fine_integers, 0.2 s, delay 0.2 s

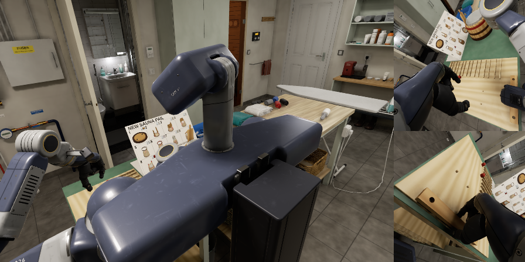R 311 149 903, 0 -30 -95, 100 0 0, 14, tips 15 25 124, 15 64 126, 7 44 66, -10 41 60, -21 41 54. L 401 196 1194, 0 -1 -100, -62 79 -1, 29, tips 15 -16 124, 15 -77 125, 7 -44 74, -10 -40 66, -21 -39 59. Base. Camera -252 287 1645, 70 -56 -45, -64 -77 -4
31109,14946,90348,20595,20578,-3111,1386,1550,2511,12418,1528,6374,12570,663,4421,6642,-1012,4106,5950,-2136,4054,5368,40130,19635,119425,10273,-29634,136,2928,1498,-1630,12424,1478,-7729,12508,660,-4387,7367,-951,-4026,6556,-2108,-3922,5920,0,0,0

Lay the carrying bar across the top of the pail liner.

31166,14769,91770,20596,20583,-3121,0,1529,3100,12339,1605,5881,12449,654,4413,6637,-1051,4169,5816,-2063,4015,5382,40124,19646,119427,10274,-29634,130,2919,1482,-1594,12471,1476,-7754,12488,619,-4340,7355,-970,-4044,6540,-2086,-3923,5926,0,-6,3
